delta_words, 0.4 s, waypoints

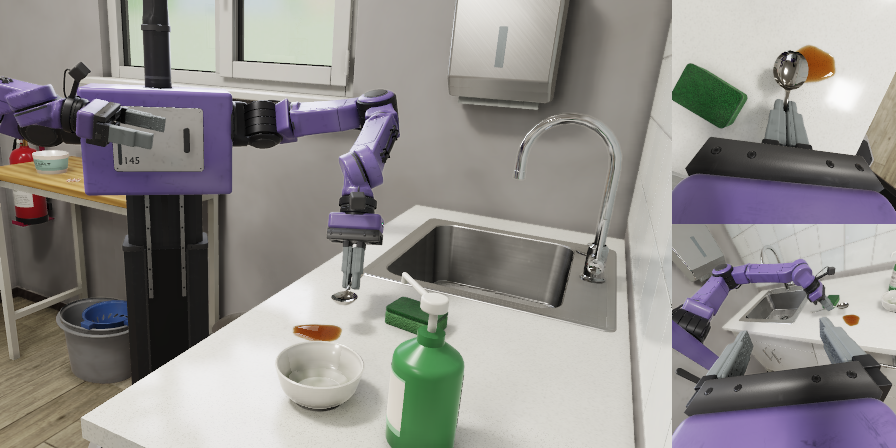R -339 145 1030, 98 19 11, 7 17 -98, 94. L 48 376 898, -4 89 -45, -97 7 23, 5. Camera 1348, 2 29 96, 100 -5 0

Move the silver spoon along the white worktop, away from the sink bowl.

R near 1 L left 129 up 2 near 129 tipnear 1 ccw 19 close 5
